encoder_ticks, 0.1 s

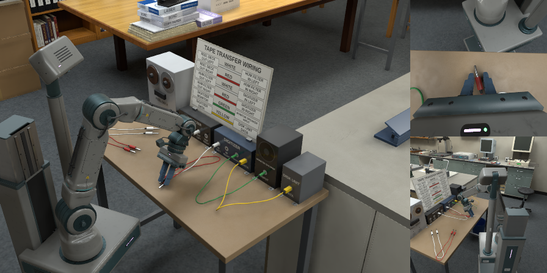R joints -60 16 0 107 -4 86 171, 245 290 22, -18 -47 -87, -94 33 2, 21. Torso joints 294. Base. Camera 976 -922 1086, -36 77 -53, 91 41 -1
1366,2234,2053,3270,1998,3027,3992,21,294,0,0,2048

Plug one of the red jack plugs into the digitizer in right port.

1361,2259,2054,3245,1997,3015,4005,21,293,0,0,2048
